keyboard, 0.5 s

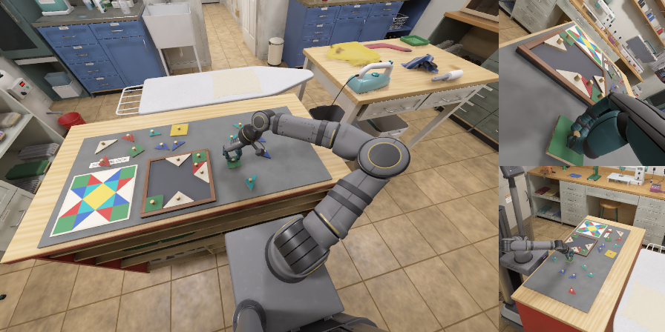R -65 532 412, -3 100 1, -100 -3 1, 8, tips 13 27 104, 18 48 106, 3 48 106. Base. Head -14 54. Camera 573, 0 81 58, 100 0 0

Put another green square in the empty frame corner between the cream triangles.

> a37 r23 s47 q2 x8 index 0 1 0
